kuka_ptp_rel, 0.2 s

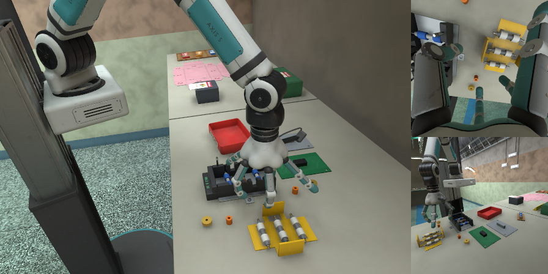R joints 54 42 100 0 37 97, 380 -443 99, 0 0 -100, -88 -48 0, 93, tips 0 -60 147, 111 -36 131, 31 42 146, -30 41 147, -113 -37 129. Torso joints 796. Base. Camera 63 -825 555, 36 77 -52, 88 -47 -9

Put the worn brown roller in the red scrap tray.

PTP_REL {A1 -2.35, A2 -2.53, A3 3.90, A4 -0.19, A5 -1.41, A6 12.96}
GRIP(74.0)
SET_thumb({thumb_x 0.0, thumb_y 4.2, thumb_z 0.0})
SET_middle({middle_x -4.0, middle_y -5.6, middle_z 0.0})
SET_ring({ring_x 3.9, ring_y -5.1, ring_z 0.0})
